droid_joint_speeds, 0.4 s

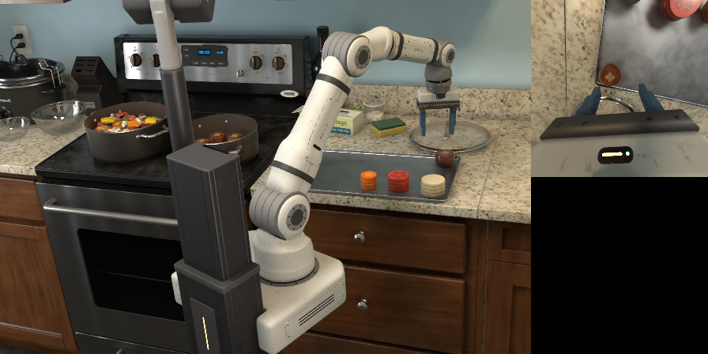R joints 4 34 76 0 70 -46, 672 -41 109, -1 1 -100, -66 75 2, 69. Torso joints 461. Base. Camera -996 -1084 923, 62 66 -43, 69 -71 -10

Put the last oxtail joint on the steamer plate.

[0.06, 0.10, 0.04, 0.00, -0.15, 0.03, 0.38, 0.000, 0.000, 0.000, 0.000]
